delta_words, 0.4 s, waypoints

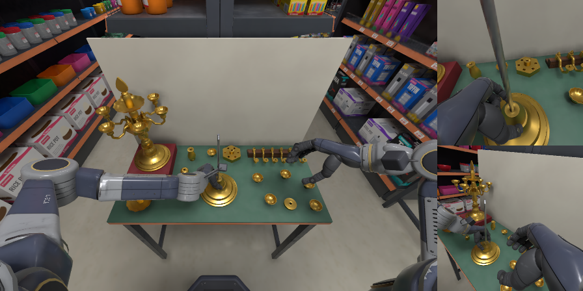R 212 382 269, -53 85 -6, -39 -18 90, 49, tips 15 15 124, 21 79 126, 4 79 125, -12 80 122, -27 82 109. L -3 609 374, 47 88 8, 26 -5 -96, 28, tips 16 -16 124, 14 -75 125, 6 -45 63, -11 -43 56, -22 -42 51. Base. Head 0 47. Camera 673, 0 73 68, 100 0 0

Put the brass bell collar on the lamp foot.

R away 1 open 9t500484501i497517500m501476480r501475486l502484496 L left 1 down 1 away 1 tipaway 0 close 15t502468491i505531491m500500500r500500500l500500500 B500500500
